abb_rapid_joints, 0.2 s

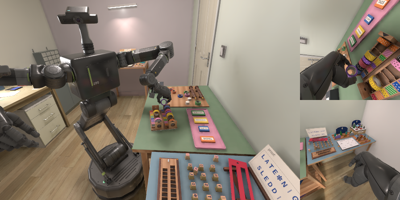R joints 56 112 -46 119 110 -46 35, 380 -414 284, 12 45 -88, 97 -26 0, 21, tips 15 21 125, 15 71 125, 6 43 75, -10 40 66, -21 39 60. L joints 106 37 -118 122 70 -106 118, 382 244 111, -28 28 -92, -74 -67 2, 24, tips 15 -19 124, 14 -72 125, 6 -45 63, -10 -42 56, -22 -42 51. Torso joints 266. Base. Camera 847 -412 547, -59 66 -46, 76 64 -6
T_ROB_R: MoveAbsJ [55.6,111.7,-45.8,118.8,109.9,-45.8,35.2], vmax, fine, tool0;
T_ROB_R: g_MoveTo 21.0;
T_ROB_R: Set_thumb [14.5,21.4,124.9];
T_ROB_R: Set_index [15.4,71.5,125.1];
T_ROB_R: Set_middle [6.3,43.2,74.6];
T_ROB_R: Set_ring [-9.8,39.9,66.3];
T_ROB_R: Set_little [-21.5,39.1,60.0];
T_ROB_L: MoveAbsJ [106.0,36.8,-117.6,121.8,70.3,-105.7,118.2], vmax, fine, tool0;
T_ROB_L: g_MoveTo 24.2;
T_ROB_L: Set_thumb [15.1,-19.4,124.3];
T_ROB_L: Set_index [14.5,-71.9,125.2];
T_ROB_L: Set_middle [6.3,-45.3,62.6];
T_ROB_L: Set_ring [-9.9,-42.4,56.1];
T_ROB_L: Set_little [-21.8,-42.0,50.8];
Set_torso [265.6];
Set_base [0.0,0.0,0.0];

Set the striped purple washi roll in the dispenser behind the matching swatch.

T_ROB_R: MoveAbsJ [55.8,111.8,-45.6,118.7,110.2,-46.2,35.1], vmax, fine, tool0;
T_ROB_R: g_MoveTo 20.7;
T_ROB_R: Set_thumb [14.4,21.5,124.9];
T_ROB_R: Set_index [15.5,71.1,125.2];
T_ROB_R: Set_middle [6.3,43.2,74.7];
T_ROB_R: Set_ring [-9.8,39.9,66.4];
T_ROB_R: Set_little [-21.2,39.1,60.2];
T_ROB_L: MoveAbsJ [109.4,18.9,-121.8,108.8,83.6,-105.8,117.4], vmax, fine, tool0;
T_ROB_L: g_MoveTo 8.7;
T_ROB_L: Set_thumb [16.1,-36.2,121.2];
T_ROB_L: Set_index [16.4,-56.3,121.4];
T_ROB_L: Set_middle [6.4,-44.5,63.1];
T_ROB_L: Set_ring [-10.4,-41.9,56.7];
T_ROB_L: Set_little [-21.4,-42.0,50.7];
Set_torso [263.4];
Set_base [-0.1,-0.1,0.0];
